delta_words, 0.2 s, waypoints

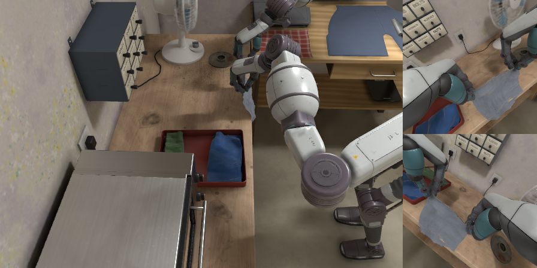R 146 883 1201, -4 99 -14, -99 -6 -13, 0, tips 21 53 151, 30 68 154, 6 65 152. L 122 872 1030, 0 99 13, 96 4 -28, 0, tips 22 -49 154, 29 -66 155, 6 -60 154. Base. Camera 1855, -3 74 67, 100 4 0

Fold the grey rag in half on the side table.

R left 21 down 7 away 2 tipright 1t502515494i500487495m499498499 L left 21 down 8 tipright 1t502475490i499517493m500506497 B500500500
